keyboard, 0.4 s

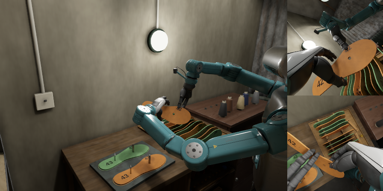R 190 376 989, -46 72 -52, 31 68 66, 0, tips 15 39 125, 25 53 126, 6 53 124. L 107 398 984, 32 67 67, -37 74 -56, 77, tips 15 -1 125, 24 -94 126, 6 -94 125. Base. Camera 614, 0 30 95, 100 0 0

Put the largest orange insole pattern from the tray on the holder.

L> d2 f3 w3 z2 thumb 0 1 0 middle 0 1 0
